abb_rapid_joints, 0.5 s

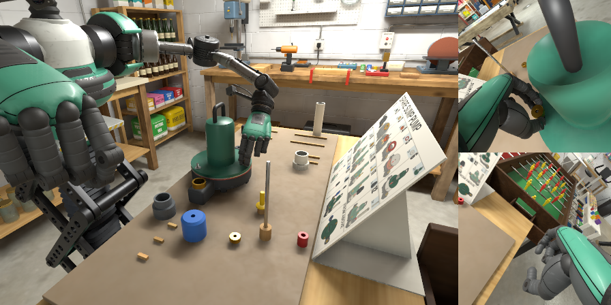R joints 86 73 -62 100 78 -75 22, 535 -359 1124, 0 1 -100, 100 7 0, 14, tips 18 26 107, 17 68 108, 7 43 74, -10 41 66, -22 39 60. L joints 87 47 -98 80 128 -56 -59, 514 138 911, -13 -10 -99, -21 97 -7, 19, tips 15 -26 124, 24 -60 126, 6 -61 127, -10 -40 66, -22 -39 59. Torso joints 290. Base. Camera 753 -484 1254, -38 82 -43, 91 41 -3
T_ROB_R: MoveAbsJ [85.6,73.2,-61.9,99.9,77.7,-75.2,21.6], vmax, fine, tool0;
T_ROB_R: g_MoveTo 14.0;
T_ROB_R: Set_thumb [17.6,26.4,106.6];
T_ROB_R: Set_index [17.5,67.7,107.9];
T_ROB_R: Set_middle [6.5,43.3,74.5];
T_ROB_R: Set_ring [-10.0,40.6,66.0];
T_ROB_R: Set_little [-21.7,38.7,59.7];
T_ROB_L: MoveAbsJ [86.8,46.6,-98.1,79.5,128.3,-55.8,-59.3], vmax, fine, tool0;
T_ROB_L: g_MoveTo 19.5;
T_ROB_L: Set_thumb [15.1,-26.2,124.4];
T_ROB_L: Set_index [23.7,-60.3,125.9];
T_ROB_L: Set_middle [6.4,-61.0,126.6];
T_ROB_L: Set_ring [-9.8,-39.8,66.0];
T_ROB_L: Set_little [-21.6,-39.1,59.4];
Set_torso [290.1];
Set_base [0.0,0.0,0.0];

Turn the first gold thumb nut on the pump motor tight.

T_ROB_R: MoveAbsJ [85.6,73.3,-61.9,99.8,77.7,-75.1,21.6], vmax, fine, tool0;
T_ROB_R: g_MoveTo 14.3;
T_ROB_R: Set_thumb [17.6,26.5,106.6];
T_ROB_R: Set_index [17.6,67.5,107.9];
T_ROB_R: Set_middle [6.5,43.3,73.7];
T_ROB_R: Set_ring [-10.0,40.4,65.5];
T_ROB_R: Set_little [-21.5,38.6,59.7];
T_ROB_L: MoveAbsJ [85.4,39.4,-95.6,68.1,131.4,-70.0,-74.9], vmax, fine, tool0;
T_ROB_L: g_MoveTo 0.1;
T_ROB_L: Set_thumb [17.8,-55.6,114.2];
T_ROB_L: Set_index [21.1,-45.4,120.4];
T_ROB_L: Set_middle [5.4,-45.1,118.6];
T_ROB_L: Set_ring [-9.8,-39.8,63.0];
T_ROB_L: Set_little [-20.5,-39.1,56.6];
Set_base [0.0,-0.1,0.0];
